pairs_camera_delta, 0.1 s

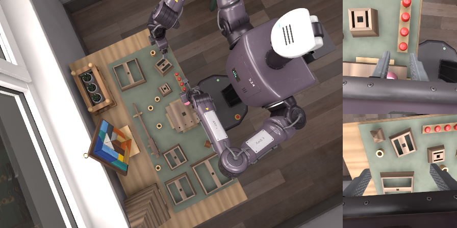R -58 -342 975, 0 12 99, 44 89 -11, 110. L 84 -130 1107, -18 -27 94, 90 -43 5, 36. Base. Camera 1191, 0 -12 -99

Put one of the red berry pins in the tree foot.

R: position x=+0 y=+0 z=+0 | L: position x=-4 y=-25 z=+9 rotation rx=-4.1 ry=+2.1 rz=-0.2 | base forward=+0 left=+0 turn_left=+0.0
